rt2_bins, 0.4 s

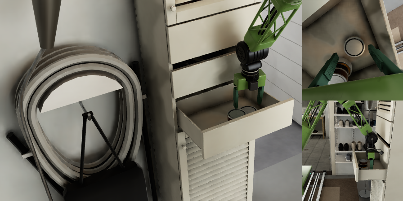R 718 -55 62, 9 -2 -100, -25 -97 0, 88. Camera -293 726 869, 80 -30 -52, -40 -91 -11

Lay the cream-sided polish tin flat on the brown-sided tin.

0 130 125 121 129 129 127 39
